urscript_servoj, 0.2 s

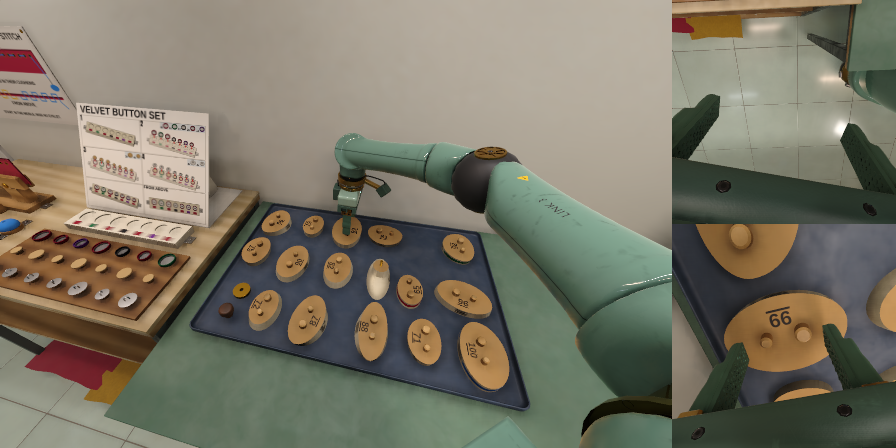R joints 95 27 -100 49 122 -91 -4, 645 -278 54, 1 1 -100, -80 60 0, 68. L joints 102 59 -71 88 146 -143 34, 517 386 262, 0 0 -100, -78 -62 0, 110. Torso joints 277. Base. Camera 168 -33 519, 69 -29 -66, -39 -92 0
servoj([1.6496, 0.4750, -1.7454, 0.8592, 2.1314, -1.5958, -0.0753]) # right
rq_move(97) # right
servoj([1.7738, 1.0221, -1.2421, 1.5323, 2.5562, -2.4969, 0.5949]) # left
rq_move(0) # left
set_torso([0.277])
set_base([0.000, 0.000, 0.0000])

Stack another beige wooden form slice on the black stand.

servoj([1.6416, 0.4666, -1.7416, 0.8414, 2.1322, -1.5956, -0.0907]) # right
set_base([0.000, 0.000, -0.0002])
